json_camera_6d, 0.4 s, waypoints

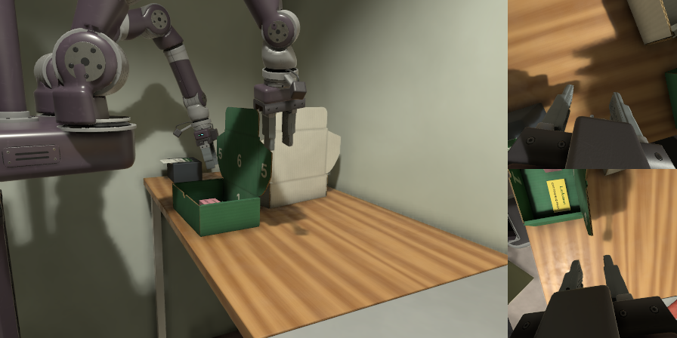R 53 -59 763, 1 89 45, 88 -23 42, 35. L -146 -19 1246, 24 96 18, -6 20 -98, 58. Base. Camera 323, 1 -98 -20
{"right": {"position": [0.053, -0.059, 0.763], "rotation": [-0.479, -0.395, 0.784, 0.878, -0.226, 0.423], "gripper": 0.035}, "left": {"position": [-0.146, -0.019, 1.246], "rotation": [0.970, -0.221, -0.102, -0.058, 0.197, -0.979], "gripper": 0.058}, "base": [0.000, 0.000, 0.000]}

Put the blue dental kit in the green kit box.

{"right": {"position": [0.053, -0.059, 0.763], "rotation": [-0.479, -0.395, 0.784, 0.878, -0.224, 0.423], "gripper": 0.035}, "left": {"position": [-0.061, -0.015, 1.360], "rotation": [0.938, -0.290, 0.187, 0.249, 0.194, -0.949], "gripper": 0.058}, "base": [0.000, 0.000, 0.000]}
